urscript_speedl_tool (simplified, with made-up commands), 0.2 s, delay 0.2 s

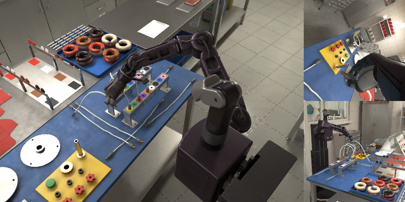R -163 809 755, -33 93 16, -53 -5 -85, 10, tips 13 29 104, 19 51 105, 5 52 105, -8 35 48, -18 34 43. Base. Camera 1077, 0 73 68, 100 0 0

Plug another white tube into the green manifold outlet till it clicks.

speedl(in_tool([-0.003, 0.009, 0.002, 0.00, 0.00, 0.00]), a=5)
rq_move(255)
set_thumb([-0.008, 0.003, -0.004])
set_index([0.000, 0.000, 0.000])
set_middle([0.000, 0.000, 0.000])
set_ring([0.000, 0.000, 0.000])
set_little([-0.001, 0.005, 0.000])
set_base([-0.005, -0.066, 0.11])
